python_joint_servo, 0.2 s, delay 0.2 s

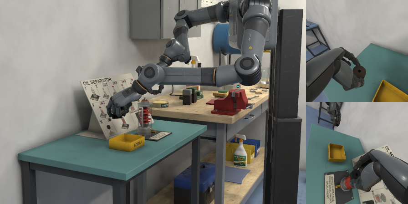R joints 72 51 -103 121 20 -54 92, 496 -1 222, 0 0 -100, 91 41 0, 27, tips 17 23 123, 25 67 125, 6 66 124, -14 42 56. L joints 7 39 -17 94 26 -47 66, 634 323 174, 22 -45 -86, -85 -53 6, 21, tips 17 -21 123, 26 -72 125, 6 -45 63, -14 -43 56. Torso joints 889. Base. Camera 446 1897 502, 3 -98 -17, -100 -3 0
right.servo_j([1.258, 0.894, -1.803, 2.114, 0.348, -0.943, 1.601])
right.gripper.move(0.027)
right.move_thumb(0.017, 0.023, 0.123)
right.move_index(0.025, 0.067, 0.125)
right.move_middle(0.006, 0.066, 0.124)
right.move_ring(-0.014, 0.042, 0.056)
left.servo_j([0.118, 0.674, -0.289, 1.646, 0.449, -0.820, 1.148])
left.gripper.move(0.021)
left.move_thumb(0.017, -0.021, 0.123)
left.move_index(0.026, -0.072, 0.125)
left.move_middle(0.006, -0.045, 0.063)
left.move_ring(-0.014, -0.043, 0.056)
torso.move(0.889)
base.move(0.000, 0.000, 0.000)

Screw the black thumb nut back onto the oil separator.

right.servo_j([1.262, 0.924, -1.798, 1.991, 0.404, -0.798, 1.509])
right.gripper.move(0.012)
right.move_thumb(0.018, 0.037, 0.120)
right.move_index(0.024, 0.058, 0.123)
right.move_middle(0.006, 0.061, 0.122)
right.move_ring(-0.013, 0.043, 0.056)
left.servo_j([0.116, 0.676, -0.288, 1.651, 0.450, -0.823, 1.149])
left.gripper.move(0.006)
left.move_thumb(0.018, -0.034, 0.120)
left.move_index(0.025, -0.059, 0.122)
left.move_ring(-0.013, -0.043, 0.056)
